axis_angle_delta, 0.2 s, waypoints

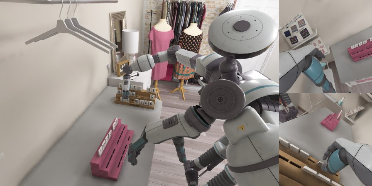R 632 -605 95, -2 -13 -99, 20 97 -13, 14, tips 22 42 153, 30 77 154, 5 75 155. L 459 380 495, -1 -1 -100, -100 1 1, 119, tips 21 14 152, 30 -130 154, 6 -130 154. Base. Camera 529 699 894, -1 -87 -50, -100 -2 5

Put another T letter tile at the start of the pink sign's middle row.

right position: 0.0 -0.2 -1.4; gripper: 0.5; thumb: 0.0 0.5 0.0; index: 0.0 -0.4 0.0; middle: 0.0 -0.5 0.0
left position: 0.0 0.0 0.0; thumb: 0.0 0.0 0.0
base: 0.0 0.0 0.0
